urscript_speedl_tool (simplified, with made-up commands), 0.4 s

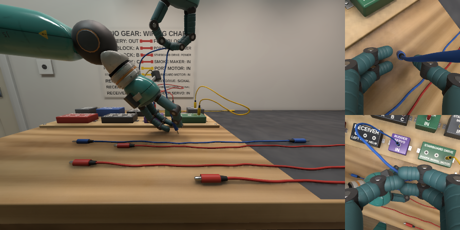R -7 -104 338, -22 91 36, 94 10 33, 0, tips 0 -7 130, 12 3 131, -12 3 131. L -1 92 302, 61 75 26, 66 -31 -68, 26, tips 0 22 146, 12 -21 147, -12 -21 146. Base. Head 0 13. Camera 126, 0 22 98, 100 0 0

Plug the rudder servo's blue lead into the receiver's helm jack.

right: speedl(in_tool([0.000, 0.000, 0.000, 0.00, 0.00, 0.00]), a=5)
right: rq_move(255)
right: set_thumb([0.000, 0.000, 0.000])
right: set_index([0.000, 0.000, 0.000])
right: set_middle([0.000, 0.000, 0.000])
left: speedl(in_tool([-0.001, -0.001, 0.001, 0.00, 0.00, 0.00]), a=5)
left: rq_move(226)
left: set_thumb([0.000, -0.015, 0.000])
left: set_index([0.000, 0.015, 0.000])
left: set_middle([0.000, 0.013, 0.000])
set_base([0.000, 0.000, 0.000])
set_head([0.00, 0.00])
